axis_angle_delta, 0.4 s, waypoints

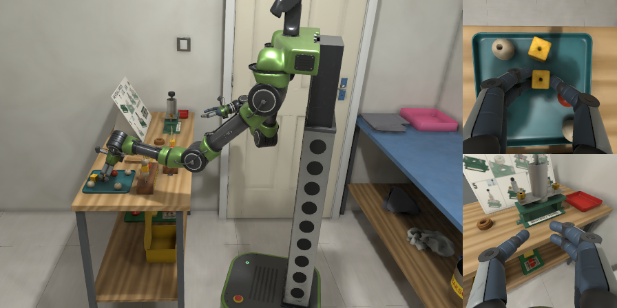R 502 -555 121, 93 -14 -34, -15 -99 0, 32, tips 0 -26 146, 12 24 147, -12 24 147. L 785 123 28, 41 7 -91, 16 -99 0, 24, tips 0 22 145, 12 -20 146, -12 -18 147. Base. Camera -45 1581 904, 16 -89 -42, -98 -20 4

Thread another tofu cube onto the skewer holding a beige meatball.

right position: 0.0 0.0 0.0; thumb: 0.0 0.0 0.0; index: 0.0 0.0 0.0; middle: 0.0 0.0 0.0
left position: 0.0 0.0 0.9; gripper: 0.8; thumb: 0.0 -0.3 -0.1; index: 0.0 0.3 -0.1; middle: 0.0 0.3 -0.1
base: 0.0 0.0 0.0
